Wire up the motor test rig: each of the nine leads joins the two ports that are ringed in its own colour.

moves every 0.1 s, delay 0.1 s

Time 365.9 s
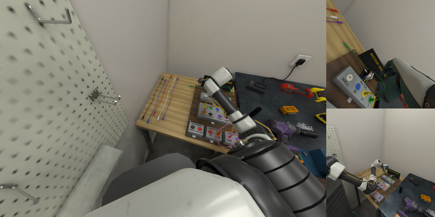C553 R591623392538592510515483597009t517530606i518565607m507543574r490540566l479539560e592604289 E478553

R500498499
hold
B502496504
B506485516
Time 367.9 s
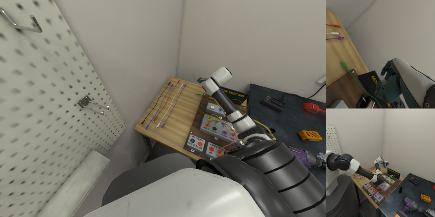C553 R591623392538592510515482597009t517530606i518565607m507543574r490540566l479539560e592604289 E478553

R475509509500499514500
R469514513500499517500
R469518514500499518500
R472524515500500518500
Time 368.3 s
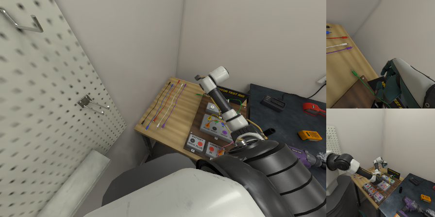C553 R581628396520597511518486597009t517530606i518565607m507543574r490540566l479539560e587606291 E478553

R478530516500501518500
R487537516500503518500
R495542516501504518500
R503543514501504516500
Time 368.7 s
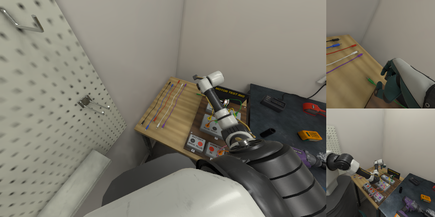C553 R573645404491599510524492597009t517530606i518565607m507543574r490540566l479539560e577610295 E478553

R509541511502505513500
R510533506502504509500
R507524502501503506500
R503513500
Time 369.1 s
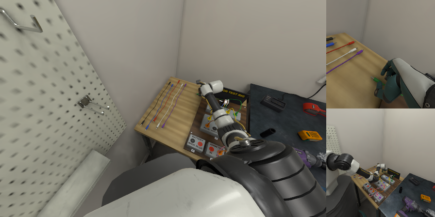C553 R575660408477596513530495595009t517530606i518565607m507543574r490540566l479539560e574611297 E478553

R501506499501501501500
hold
hold
hold
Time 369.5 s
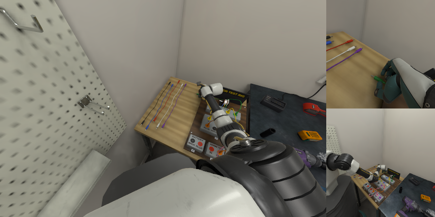C553 R576662408476596514531494595009t517530606i518565607m507543574r490540566l479539560e574611297 E478553

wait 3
R500498498
hold
R500498498
hold
hold
R500503498500504500500
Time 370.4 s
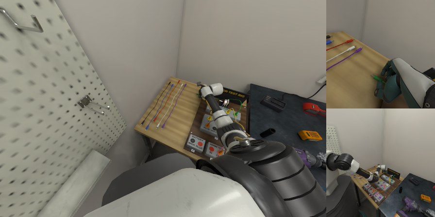C553 R576662407476596513531494595009t517530606i518565607m507543574r490540566l479539560e574611297 E478553

R499507497500507500500
R499509497
R499506498
R499502499
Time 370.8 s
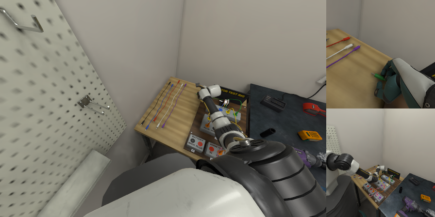C553 R576666407477596515537495593009t517530606i518565607m507543574r490540566l479539560e572612296 E478553

hold
R499499499
hold
Rt500504500i500495500
hold
R499500499
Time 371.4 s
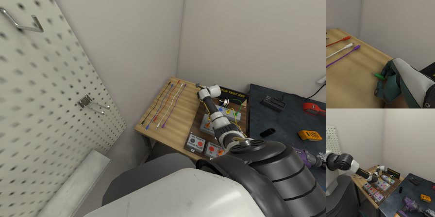C553 R576666407477596515537495593006t517531606i518563608m507543574r490540566l479539560e572612297 E478553

Ri500495500
Rt500501501
Rt500502501i500495500
Rt500498501i500499500
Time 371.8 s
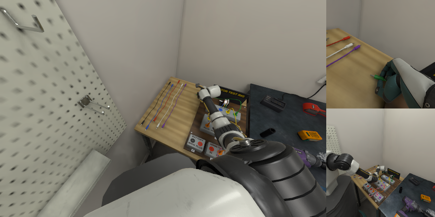C553 R576666407477596515537494593001t517534606i518558608m507543574r490540566l479539560e572613297 E478553

Rt501502498i501496497m500500499r500500499l500501499
Rt501507496i502493495m500500497r500500497l500500497
Rt501510495i502491494l501500497
Rt501507497i501493497m500500497r500500497l501500497
R499497499t500504499i500495498m500500497r500500497l501501497
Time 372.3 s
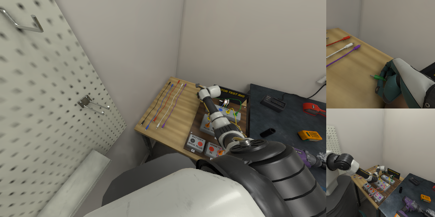C553 R576666407477596515537495593000t518535604i519556607m507543572r490540563l479539557e572613297 E478553

R496486498499500498500t501505499i501494498m500500497
R492474497498501494500t500506498m500500497r500500497l500500498
R487465495496501489500t501508497i502492496m500500497r500501497l500500498
R484463491495502486500t501510496i502490495m500500497l500500498
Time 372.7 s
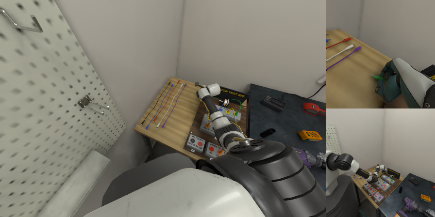C553 R574660406483598513537495593000t518535605i519556608m507543568r490540560l479539554e571613296 E478553

R483460487495502483500t502511495i502489494m500500497r500501498l500501498
R485460482495503482500t502512493i501487492m500500497r500501498
R488460476496504481500t502514492i499486491m500501498l500501499
R491460471496504481500t503516491i497486490r500501499l500501499
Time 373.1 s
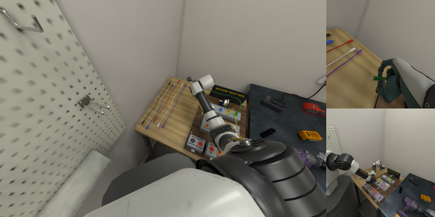C553 R569644400507600506539492592000t517536605i523555608m507543564r490541557l478540552e565616296 E478553

R494462466496504481500t504515492m500501499r500501499l500501499
R497463462496504481500m500501499
R501466457496504481500r499501499
R505470454496504481500
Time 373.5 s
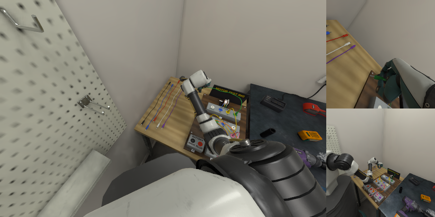C553 R568629386534594500542485590000t517536605i520556608m507545563r490542556l478542551e559620292 E478553

R509477451495505482500
R512483450494505483500
R517489449493504484500
R520495450492504485500
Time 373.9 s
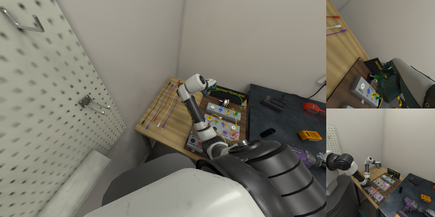C553 R574620365555583492543480588000t518536605i520556608m507545562r489543556l478542551e560625282 E478553

R524501453491504486500
R526508456490504487500
R526519462488503489500
R523528470487503492500
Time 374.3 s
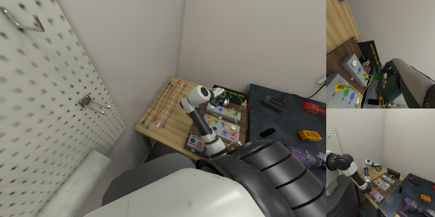C553 R583620348568571481544482588000t518536605i520555608m507545562r489543556l478542551e568625272 E478553

R519537480488502494500t503514493i502487492
R513541487490500496500t502509496i501491495
R507536493494500498500t502506498i501494497
R502527497497500500500t502507497i501493496
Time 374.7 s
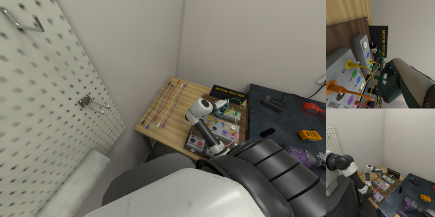C553 R592637337574559467545494589000t518536605i519556608m507545562r489543556l478542551e574624259 E478553

R500516499t500507497i501492496
R499507500
hold
R499500500
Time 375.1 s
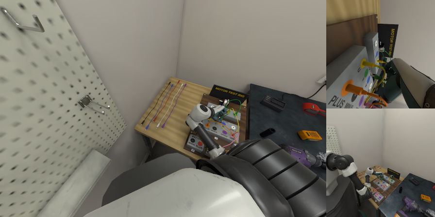C553 R593643337574559467545495589000t517536606i519556608m507545562r489543556l478542551e574625258 E478553

hold
hold
hold
hold
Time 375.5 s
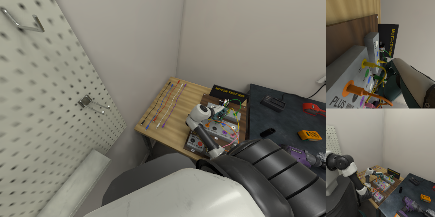C553 R593643337573559467545495589000t517536606i519556608m507545562r489543556l478542551e574625258 E478553

hold
R498499501
hold
hold
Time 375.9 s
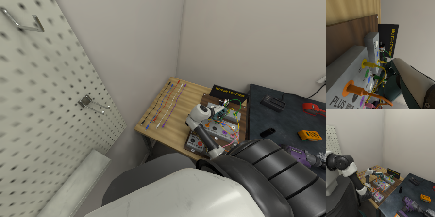C553 R593643337573559467545495589000t517536606i519556608m507545562r489543556l478542551e573625258 E478553

hold
R497501501502500498500
R496503502504500498500t502508496i502491495
R497504502
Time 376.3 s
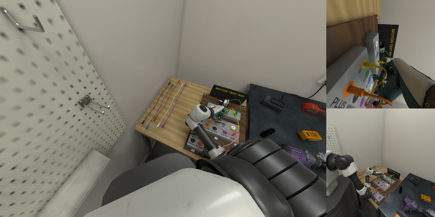C553 R592644337574559467545494589000t517536606i519556608m507545562r489543556l478542551e572625258 E478553

R499504500501500499500
R499505500
R499504500
R497502501t501509496i501490494
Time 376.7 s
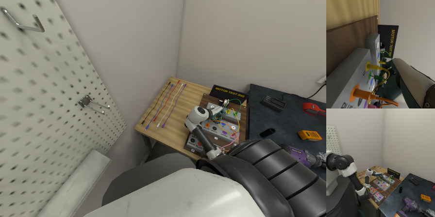C553 R592646338575558469544491589000t517536605i520556608m507545562r489543556l478542551e571626257 E478553

R496501501t502511495i501488493
R494501502t502512494i501487492
R494502502t503514493i501485491
Rt503516491i501484489
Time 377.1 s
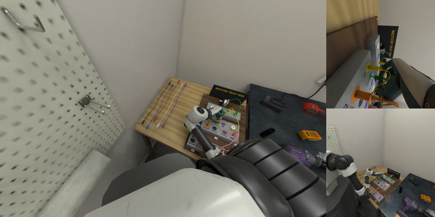C553 R591646339575559469545491589000t516536605i521556608m507545562r489543556l478542551e569626258 E478553

Rt504517490i502482488
hold
R499499500t504513493i502486491
Rt504509496i502490494m500500499r500501499l500501499
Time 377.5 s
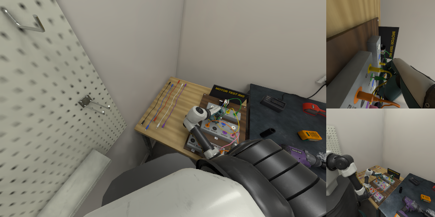C553 R590647339575559469544491589000t515537605i519555608m507545562r489543556l478542551e568627258 E478553

Rt503507497i501491495
Rt503508496i500490494
Rt503508497i499491495m500500501l501500501
Rr500500501
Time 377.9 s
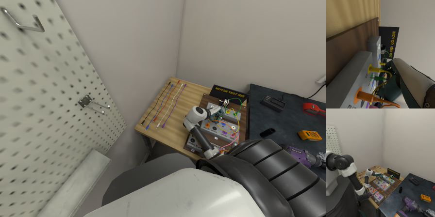C553 R590647339575559469544491589000t515536605i519555608m507545562r490543555l478543550e568627258 E478553

hold
R499497500i502491495
R499495500
R499493500
